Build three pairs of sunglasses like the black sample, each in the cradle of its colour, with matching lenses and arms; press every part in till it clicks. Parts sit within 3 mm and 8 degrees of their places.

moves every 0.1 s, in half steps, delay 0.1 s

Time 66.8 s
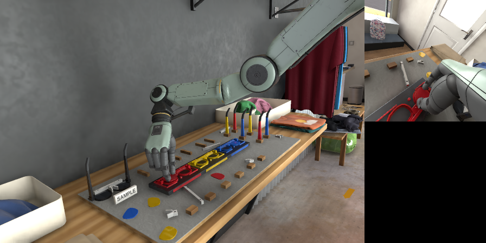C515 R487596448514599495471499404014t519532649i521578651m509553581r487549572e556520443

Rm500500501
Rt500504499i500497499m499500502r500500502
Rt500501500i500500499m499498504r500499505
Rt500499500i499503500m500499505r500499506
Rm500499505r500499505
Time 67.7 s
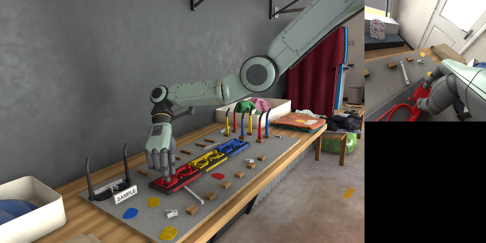C515 R487596448514599495471500404015t519532649i520581650m508551588r487548580e556519443

Rt500505500i501494500
Rt500504500i501494500
Rt500504500i501494500
Rt500504500i500495500
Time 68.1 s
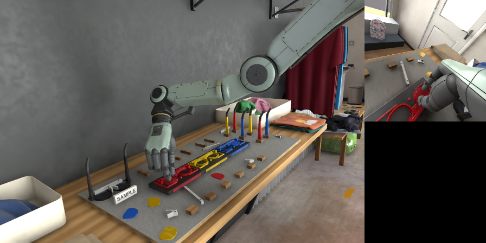C515 R487596448514599495471500404005t520538649i521573651m508552590r487548580e556519443

Rt500504500
Rt500501500
Rt500505499i501494498m500500498r500500499
Rt500502500i500499500m499500500r500501500
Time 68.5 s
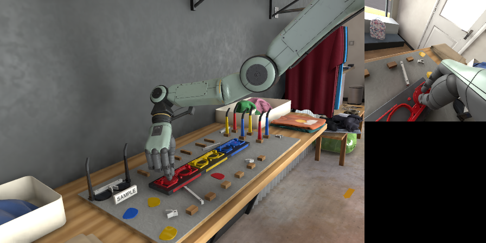C515 R487596448514599495471500404000t520543649i522568651m508552590r487548580e556519443

Ri500501500r500500501
Rm500500501r500500501
hold
hold
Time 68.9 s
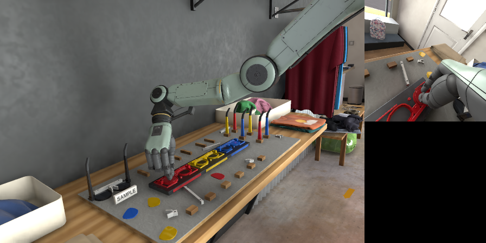C515 R487596448514599495471500404000t520545649i522567650m508552590r487548580e556519443

R500500500499500503500
hold
R500500500501500502500
R500500500
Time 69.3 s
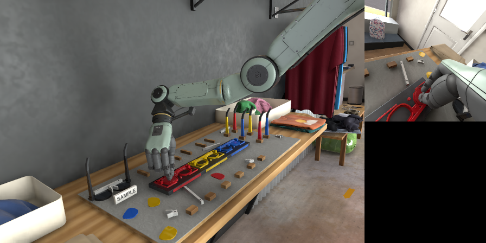C515 R486596448513599495471499404000t520545649i522567650m508552590r487548580e557520443

R502506499
R504510499
R504514499
R504522499
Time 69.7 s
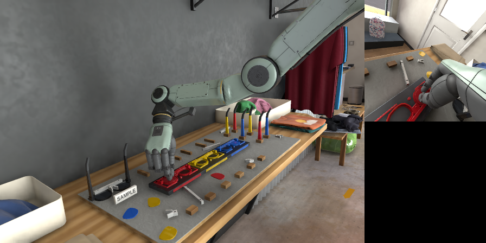C515 R487596448512599495471499404000t520545649i522567650m508552590r487548580e557520443

R506528498
R506532498
R506534498
hold
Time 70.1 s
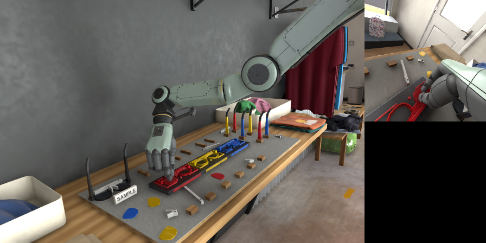C515 R487597448512599496471499404000t520545648i522567650m508552590r487548580e557520443

Rt499500500
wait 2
R504518499t499496501i499504501
R502502499t499492500i498508500
R500490496t499491500i498509500
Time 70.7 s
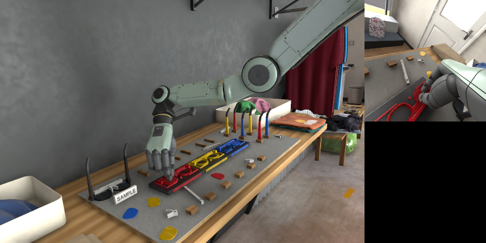C515 R487597448512599496471500404000t519545648i522568650m508552590r487548580e557520443

R500480489t500495501i499505501
R502482469500504500500t501498500i500501500
R503492443500508500500t501497500i500502500
R502500415500512500500t500494500i499506499
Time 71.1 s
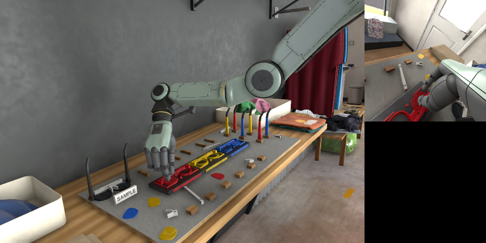C515 R487594443513599495469500405007t519537649i521575650m508552590r487548580e559523440

R500504394500516500500t500492500i499509500
R503506384497518499500
R504506382497518499500t500504500i500497500
R505506384498516501500t500507500
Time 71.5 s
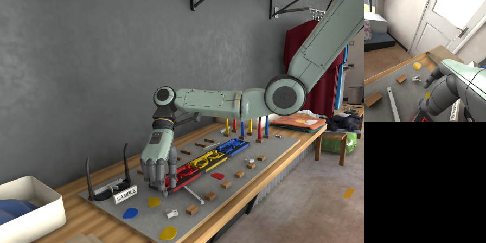C515 R487594420513599494457500410019t519530649i520583650m508552590r487548580e568533428

R504506386498516501500i500494500
R502504393497516499500t500502500
R502504404497514499500t500501499i500498499r500500499
R502504430498510501500t500499500i500501500
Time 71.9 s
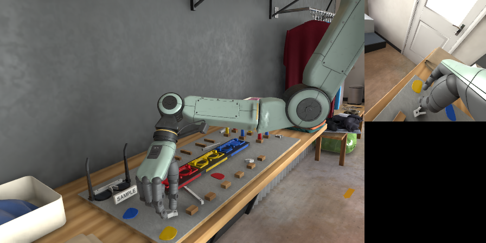C515 R488595395513599492447500415009t519536649i521576650m508552590r487548580e577539417

R501502459498506501500t500495500i499505500
R501502482498504501500t500492500i499507500
Ri499506500
R500500500t500496500r500500501
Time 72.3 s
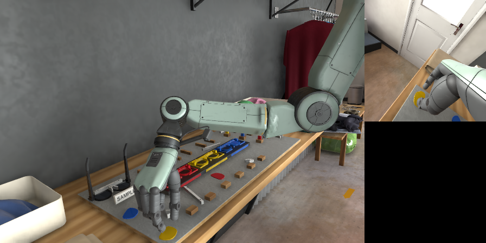C515 R488596387512599491443499418017t519531648i520581650m508552590r487548579e580540413

hold
R498502501
R498514501500498500500
R498526501500496500500
